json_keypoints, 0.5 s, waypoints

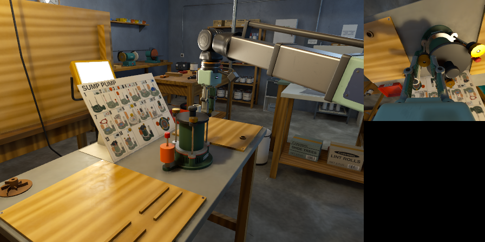R 710 -259 182, 0 0 -100, 17 99 0, 26. Base. Camera 372 487 406, 49 -81 -32, -86 -52 2
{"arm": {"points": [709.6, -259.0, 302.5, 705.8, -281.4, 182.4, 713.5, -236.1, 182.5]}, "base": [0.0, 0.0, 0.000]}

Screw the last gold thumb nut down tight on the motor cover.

{"arm": {"points": [709.9, -258.2, 303.5, 705.2, -285.6, 183.4, 714.8, -230.2, 183.6]}}
